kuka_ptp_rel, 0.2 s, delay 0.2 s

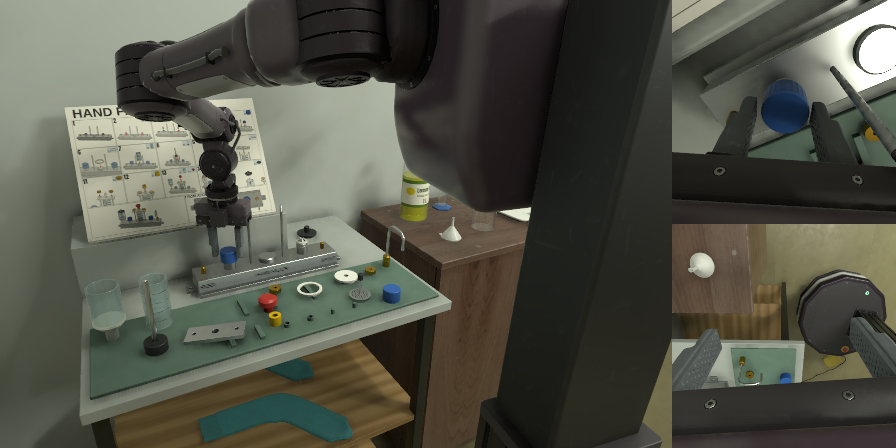R joints 152 58 -146 115 -79 26 -151, 420 -331 363, -1 0 -100, -96 -26 1, 110. L joints 73 45 -96 67 -68 -4 89, 539 334 82, 0 0 -100, -38 -92 0, 45. Torso joints 841. Camera -404 382 531, 88 -28 -39, -31 -95 1

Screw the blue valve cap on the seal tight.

L: PTP_REL {A1 0.02, A2 -0.02, A3 -0.03, A4 -0.10, A5 -0.01, A6 0.04, A7 0.10}
L: GRIP(31.7)
